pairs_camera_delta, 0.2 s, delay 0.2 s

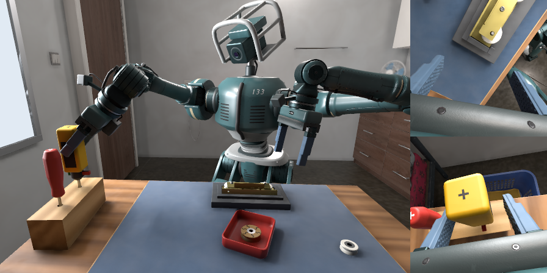R -310 21 562, -69 70 19, -2 -28 96, 68. L 222 45 617, -17 96 22, -24 -26 94, 96. Base. Camera 1147, -1 -96 -27

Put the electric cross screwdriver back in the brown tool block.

R: position x=+59 y=-18 z=-4 rotation rx=+0.1 ry=+0.0 rz=+0.0 | L: position x=+0 y=+0 z=+0 | base forward=+0 left=+0 turn_left=+0.0
